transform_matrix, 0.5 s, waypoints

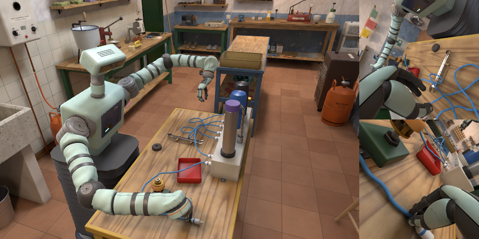R 598 -310 874, 13 0 -99, 0 100 0, 1, tips 13 32 106, 21 46 106, 6 46 107. L 509 327 1062, 19 -8 -98, 35 94 0, 22, tips 13 -22 104, 20 -57 105, 5 -57 105. Base. Camera 772 -902 1662, -27 82 -50, 95 31 -2
right matrix: -0.992 -0.002 0.126 0.598 -0.001 1.000 0.002 -0.310 -0.126 0.002 -0.992 0.874; gripper: 0.001; thumb: 0.013 0.032 0.106; index: 0.021 0.046 0.106; middle: 0.006 0.046 0.107
left matrix: -0.916 0.350 0.194 0.509 0.342 0.937 -0.075 0.327 -0.208 -0.002 -0.978 1.062; gripper: 0.022; thumb: 0.013 -0.022 0.104; index: 0.020 -0.057 0.105; middle: 0.005 -0.057 0.105
base: 0.000 0.000 0.000

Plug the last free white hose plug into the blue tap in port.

right matrix: -0.992 -0.001 0.126 0.598 -0.001 1.000 -0.001 -0.311 -0.126 -0.001 -0.992 0.882; gripper: 0.000; thumb: 0.019 0.076 0.077; index: 0.014 0.022 0.094; middle: 0.003 0.022 0.091
left matrix: -0.917 0.350 0.193 0.510 0.342 0.937 -0.074 0.327 -0.207 -0.002 -0.978 1.061; thumb: 0.013 -0.021 0.104
